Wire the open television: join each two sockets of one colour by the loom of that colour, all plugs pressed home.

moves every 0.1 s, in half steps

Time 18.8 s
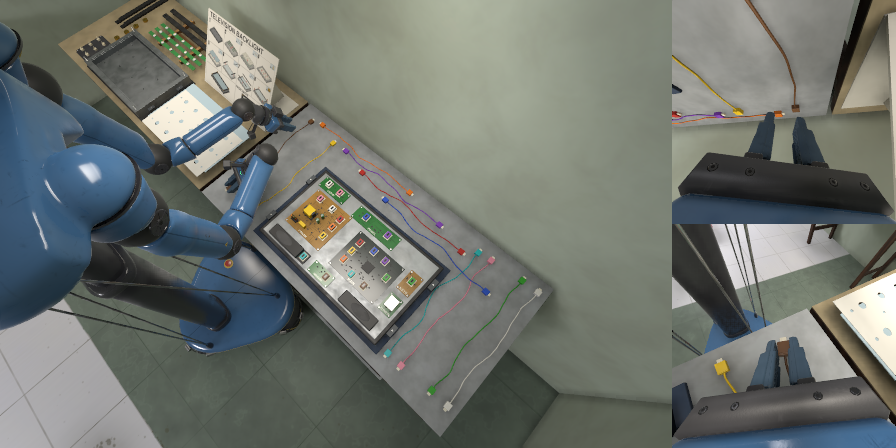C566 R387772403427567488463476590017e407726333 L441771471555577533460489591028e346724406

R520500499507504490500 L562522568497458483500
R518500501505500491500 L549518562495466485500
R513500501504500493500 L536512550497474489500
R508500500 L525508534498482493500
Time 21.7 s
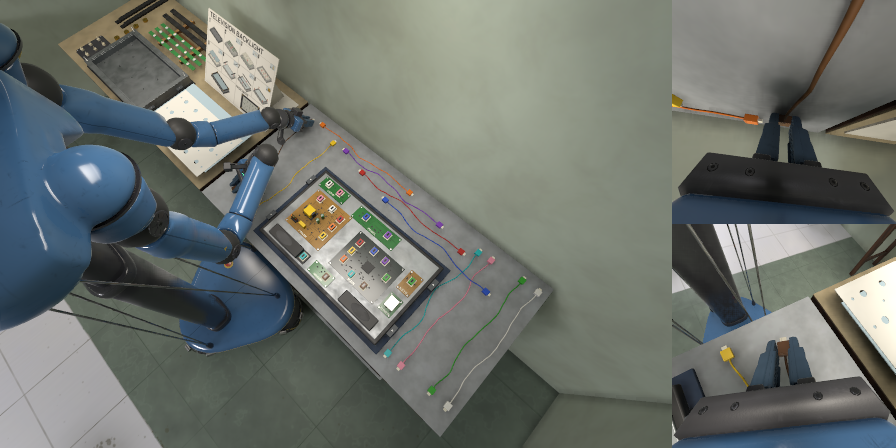C566 R392772403433574493463475589017e407726331 L457788489552570549431500573017e367713419

R518500495510498501500 L500496500
R542498487521498503500 L499486501
R563496479530496503500 L497470497499498499500
R575494472538494503500 L490458490497496497500
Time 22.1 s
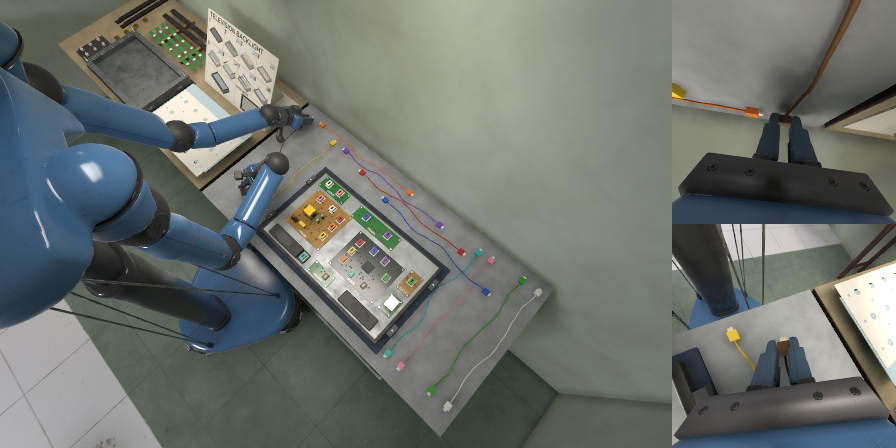C566 R403771399432573505461458582017e407727326 L456784488551571549430501572017e364714417

R586490466545492501500 L472448474493492493500
R591486464548492498500 L450442462487488488500
R589482465549494494500 L436440457479484481500
R587480468549494491500 L428440458474482478500
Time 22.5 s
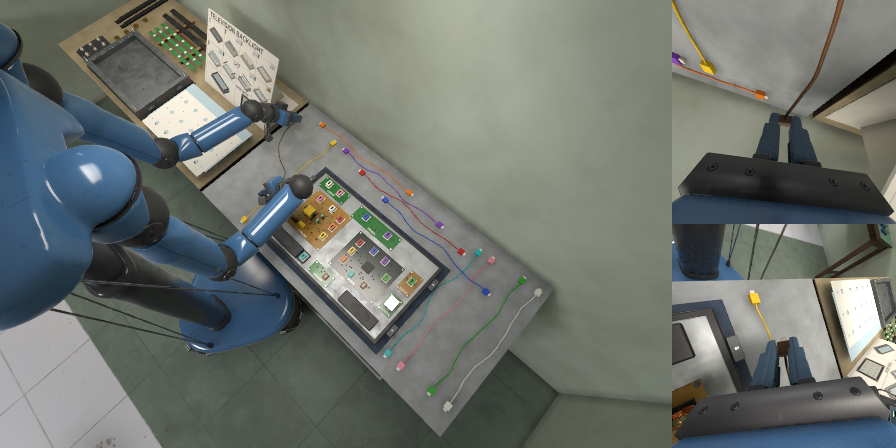C566 R422768392433568528457432560017e406728319 L445771480554571545425517564017e350723408

R584478474546492488500 L424444462468482479500
R580476479546490485500 L421450468465482479500
R576478486546490483500 L422456469461482477500
R572482490543488480500 L428462469458484478500
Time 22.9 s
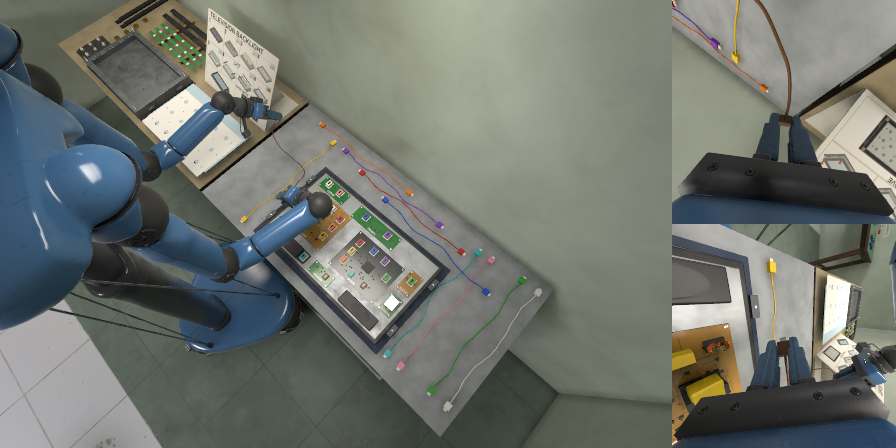C566 R439763387437562547445422530017e407728318 L428760473561572533423545545017e335727400

R568486492540486477500 L438468470457488479500
R565488492537484474500 L449474469455490478500
R559490492534484472500 L459480468454490479500
R555490494534482469500 L468484467453492483500
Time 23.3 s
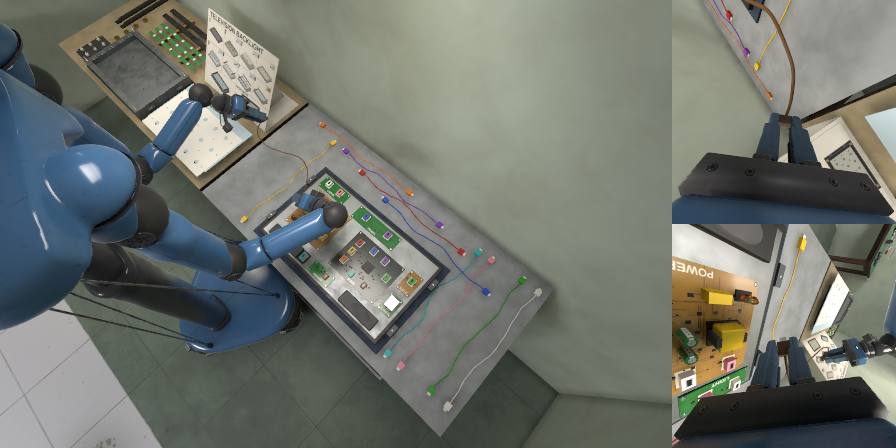C566 R453760385443560556428431501017e413727319 L417754466570570514429567519017e329728395

R549490494533482468500 L476488467454494488500
R546488494530482465500 L483492465457494490500
R537488496526484469500 L490494466462494494500
R528488496522486474500 L492494471467496497500
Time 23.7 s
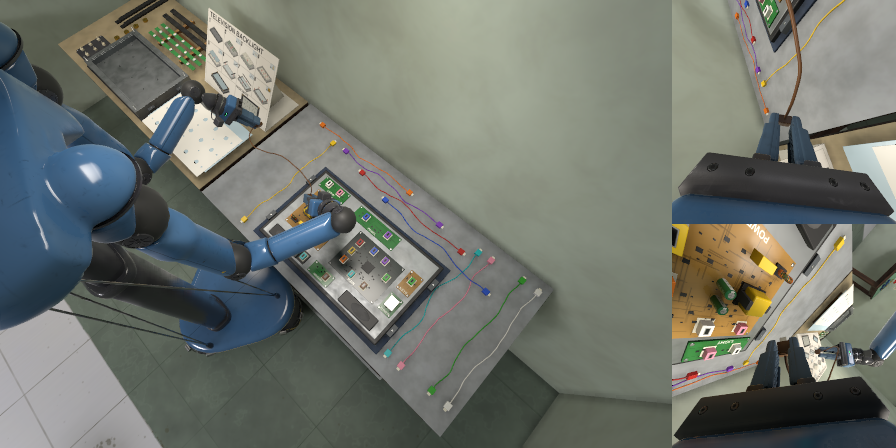C566 R463758384450560563415452478017e417727320 L414753458574567495433574494017e328728395

R523492496516490480500 L493494478474498498500
R515494498511492485500 L497496483483498498500
L500498492492500500500
L500500497
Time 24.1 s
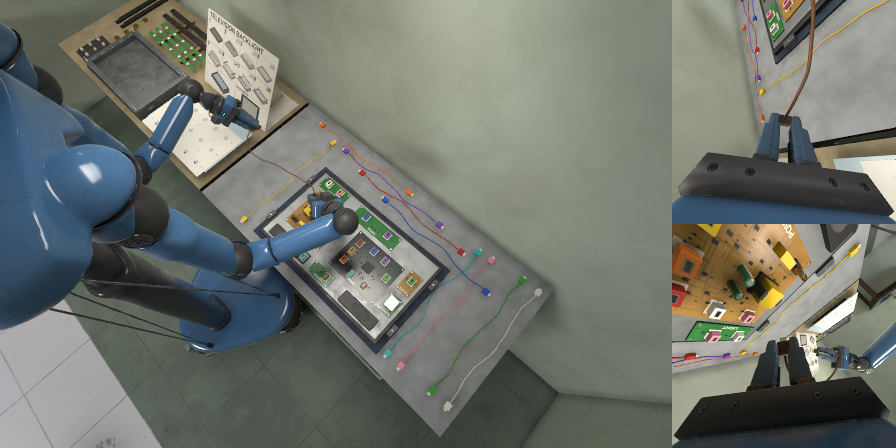C566 R465757383452560564412462471017e418726320 L413752455574566489433573485017e328728395

R500500500500500500500
hold
hold
B500499500
B499495500
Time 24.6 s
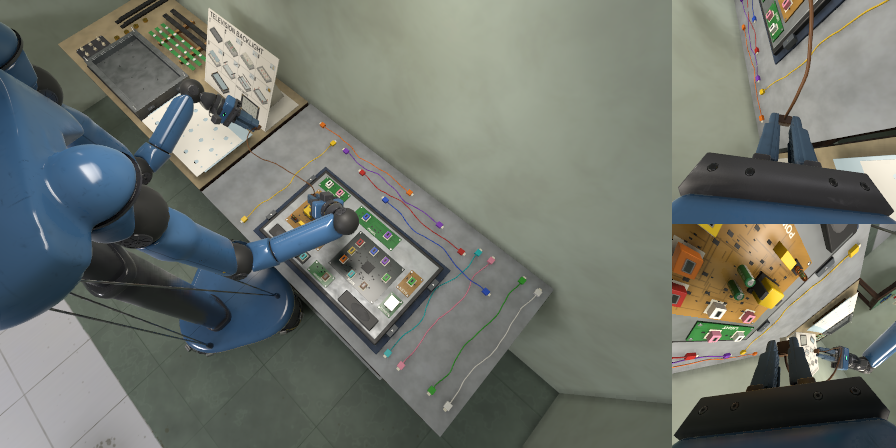C566 R465757383453560564412462471017e418726320 L413752455574566489433573485017e328728395

B497490499
B495483499
B493477500
B492472500
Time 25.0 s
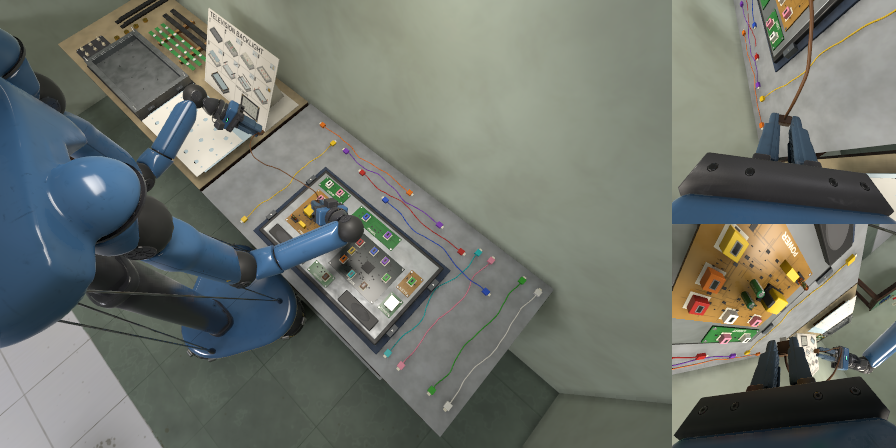C566 R469757376453560564412462471017e421726314 L417752448574566488433573485017e331728389

B491467499
B489463499
B488459500
B487456499
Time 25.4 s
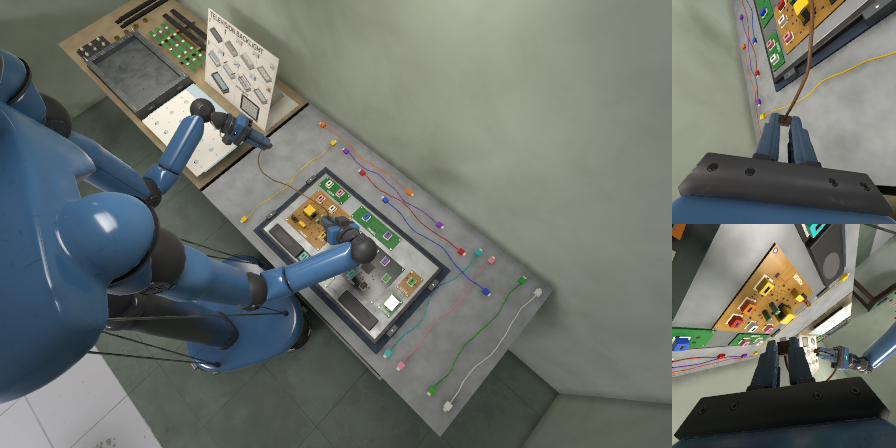C566 R477757363453560564412462471017e429726299 L425752434574566488433573485017e340728374

R500498497 B487453499
B486452499
B486450499
B485449499
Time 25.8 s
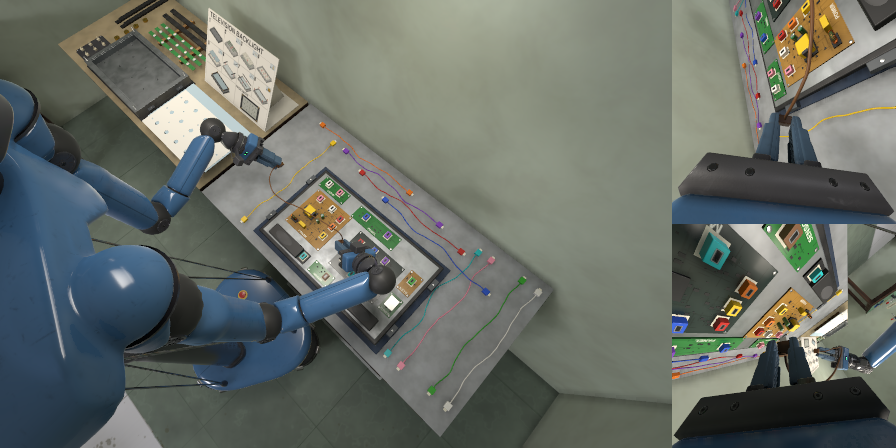C566 R489757340453560564412462471017e440726279 L437752412574566488433573486017e351728355

B486450499
B486451499
B486453499
B487455500
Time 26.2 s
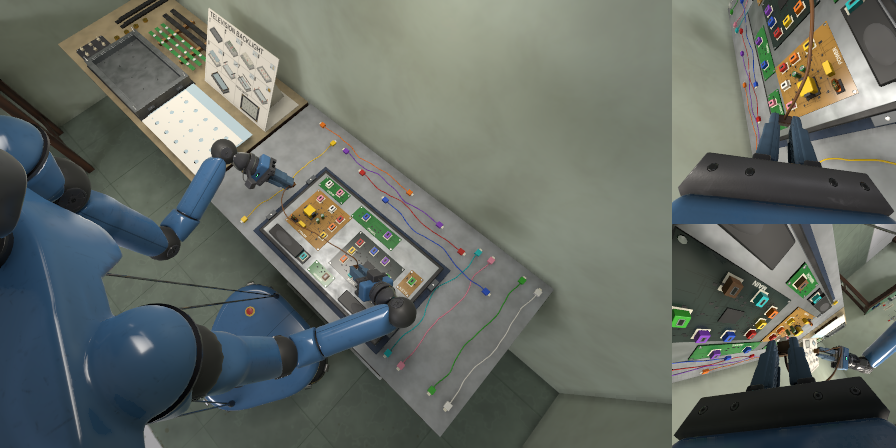C566 R500757319453560565412462472017e451726259 L449752392574566488433573486017e362728335

B488458500
B489462499
B490466499
B492471499
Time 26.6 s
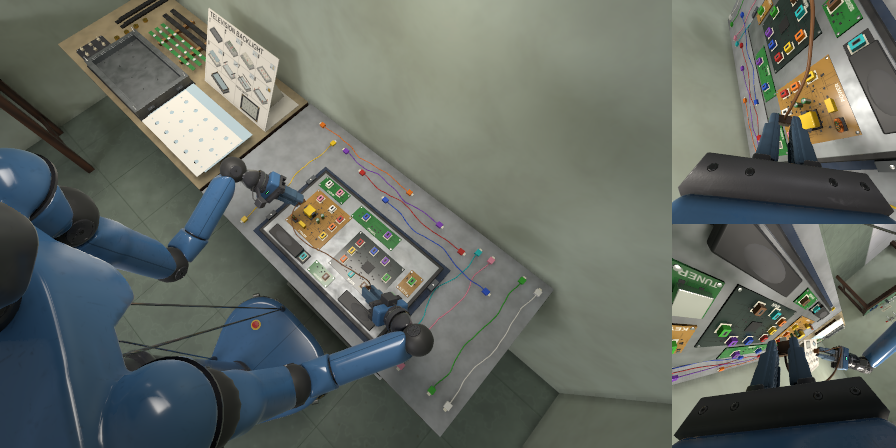C566 R509757304453560565412462472017e459726243 L457752377574566488433573486017e370728319

B493476500
B495482500
B496487500
B498493500
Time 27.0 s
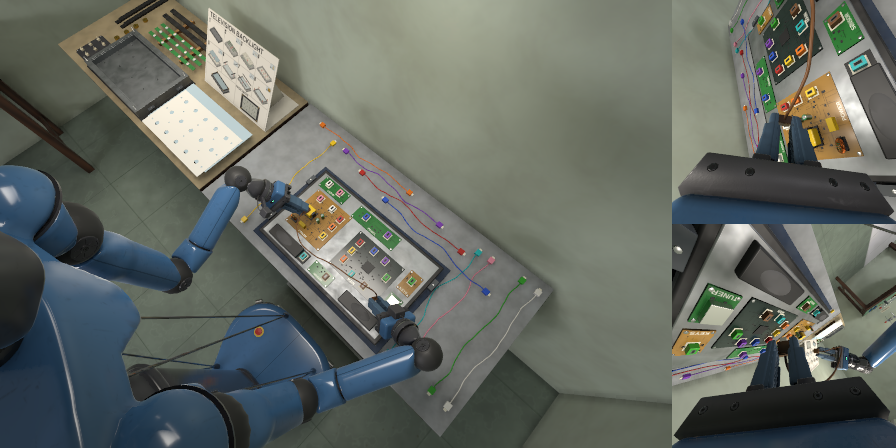C566 R512757297453560565412462472017e464726235 L461752370574566488433573486017e375728311

hold
hold
R500494506502496491500 L501498484492502506500
R503486506508490483500 L506492462482502511500
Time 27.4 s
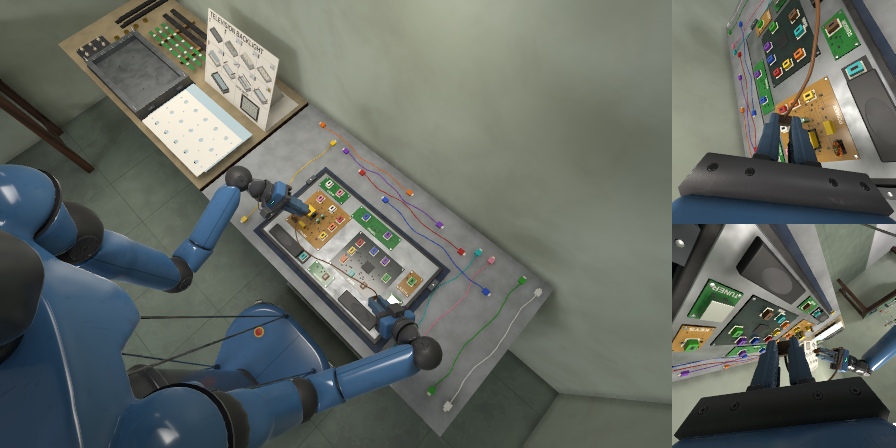C566 R512756298454561565411466469017e464726235 L461752368572568484431570484017e375728311

R505480507513484474500 L506488440474502517500
R505476510516482465500 L507484425467502524500
R505472513518478460500 L508482415463502528500
R503472514520476458500 L508484409462500530500
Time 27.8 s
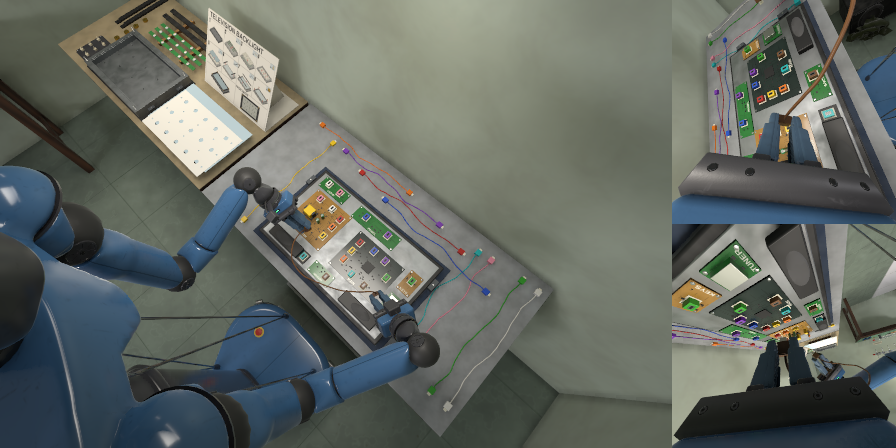C566 R513751300461564566411491455017e462727235 L462749353561573469421553471017e377728312

R501478520517474458500 L509488408461494527500
R495488523514474458500 L512496408463488523500
R488508525511474464500 L518516416469474513500
R481530526506476473500 L527536430476462502500
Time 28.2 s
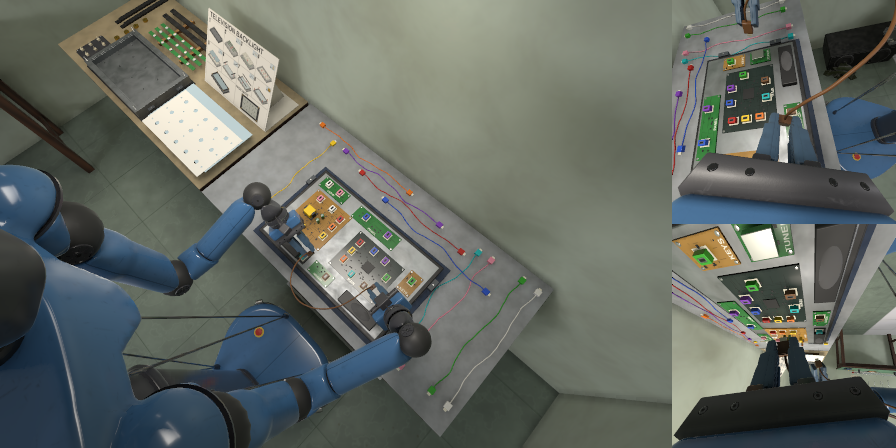C566 R512750306468569565426524437017e460727235 L466750332554572456420528447017e376728309

R477552528495482487500 L541554459479464505500
R477564531486488503500 L550562487479472511500
R483558530479494516500 L541556497478482518500
R490546526475500524500 L524546492478492521500
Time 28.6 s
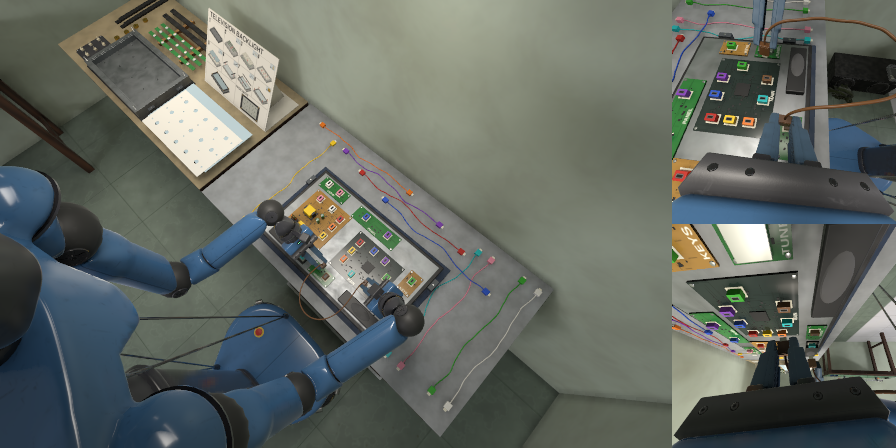C566 R507763312459573554430513429017e462726238 L474762327555570454429510430017e375728309

R494530519478502521500 L509532487484498518500
R493518510485502513500 L499520486489500512500
R494506503493500507500 L495508490
hold
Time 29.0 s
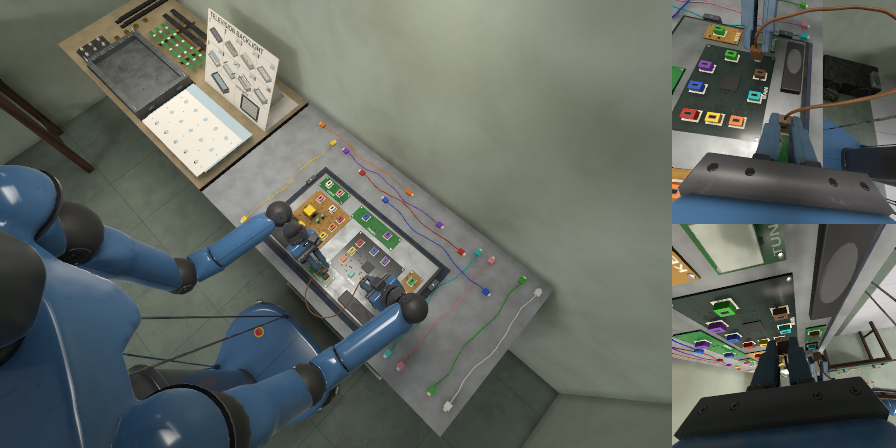C566 R506767314453574547429500429017e468725242 L475766325550571450429500430017e379728311

hold
hold
hold
hold
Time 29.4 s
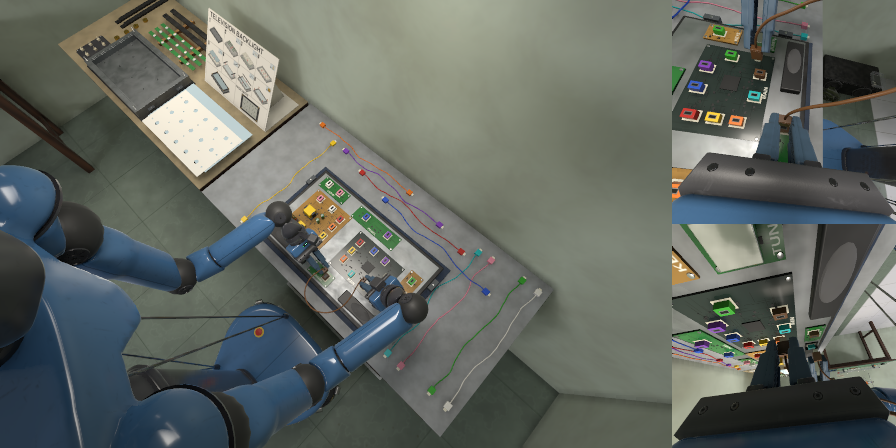C566 R506766314452574547429500429017e468725242 L475766325550571450429500430017e379728310

R503516497499500499500 L498514496500498500500
R504532496 L495530490
R503536497500502500500 L495534493
R501530499 L499528499
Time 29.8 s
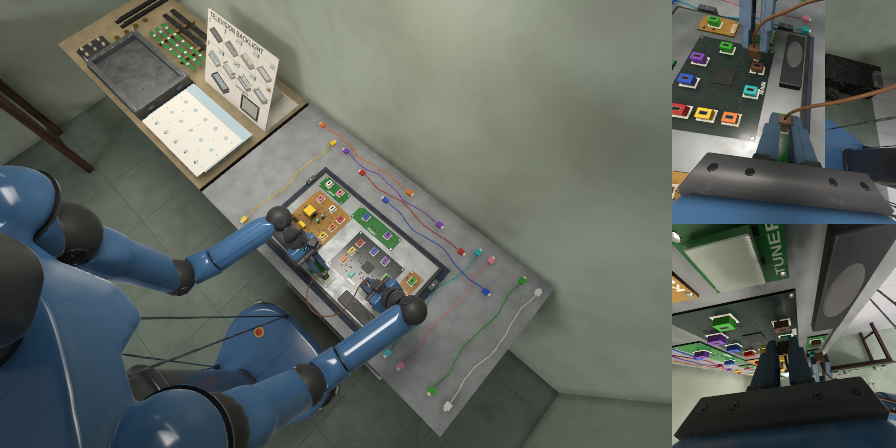C566 R507773314453574547429500430017e468725243 L474772324550571450429500429017e378728310

R501522499 L500520500
R500514500 L500514500
R500508500 L499510499
R500508500 L499510499499500501500
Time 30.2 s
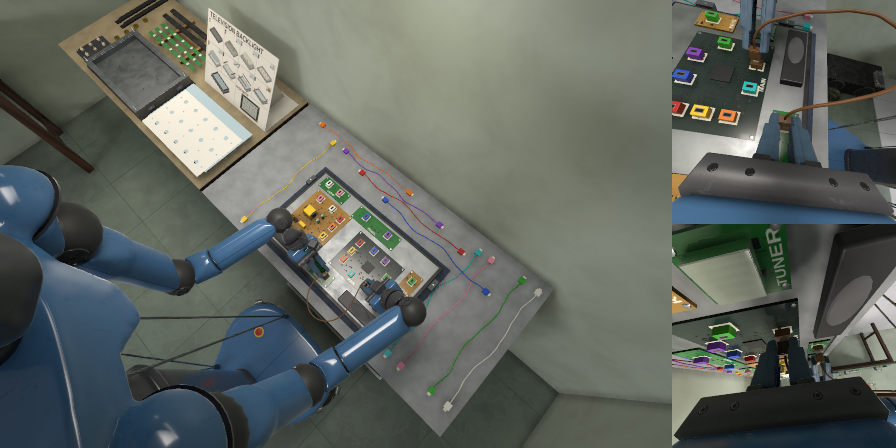C566 R507775314453574548429500430017e468725243 L474774324551570450429500429017e378728310

R500508500499500499500
hold
L500508500
hold
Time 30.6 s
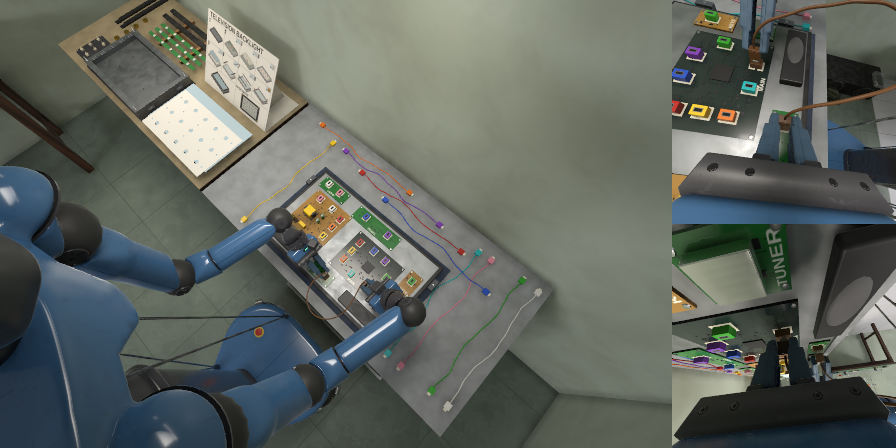C566 R507775314453574548429501430017e468725243 L474774324551570449429500429017e378728310

hold
hold
hold
R500512500 L500514500
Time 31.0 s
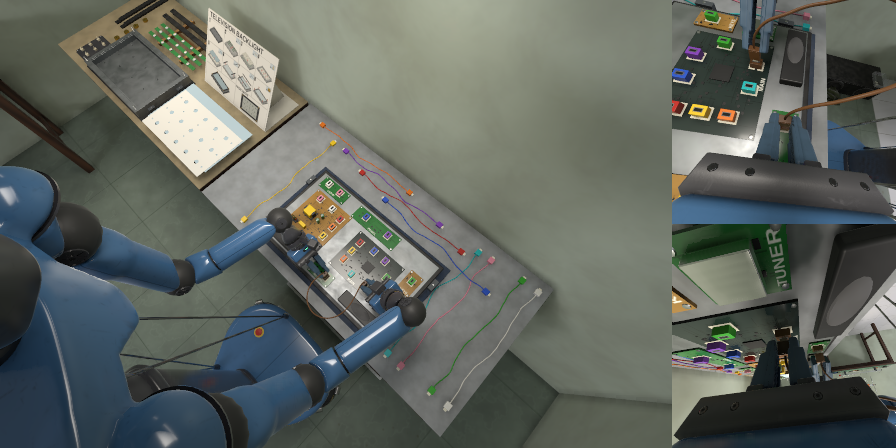C566 R507775314453574548429501430017e468725243 L474774324551570449429500429017e378728310

R500518500 L500518500
R500522500 L501524499
R500526500 L501524499
R500530503 L503526500
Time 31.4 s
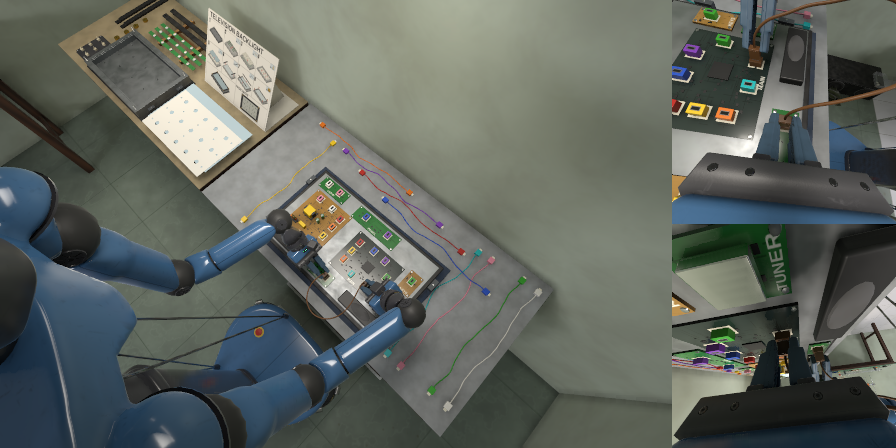C566 R507777314453574549429501430017e468724243 L474776323551569449430500429017e378728310

R500530503 L503528500502500504500
R499526501
hold
R499522501 L500524500
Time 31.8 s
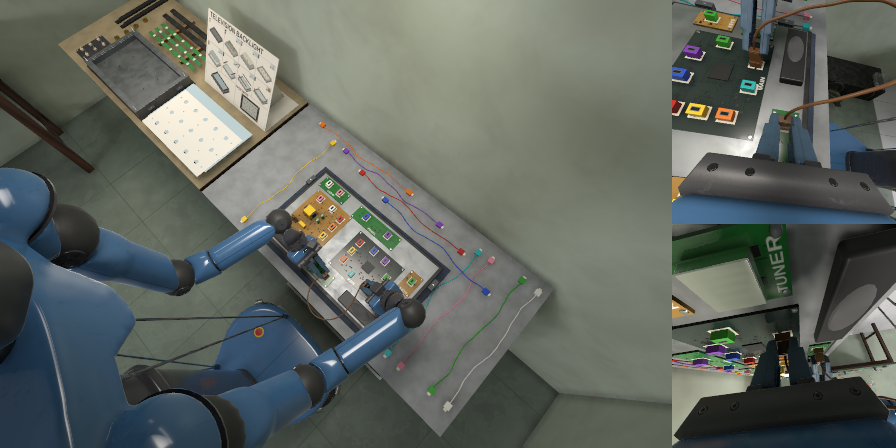C566 R507777314453574549429501430017e469724243 L474776323552569449429501429017e378728310

R500518500 L500520500
R500514500 L500516500
R500512500 L500512500
hold
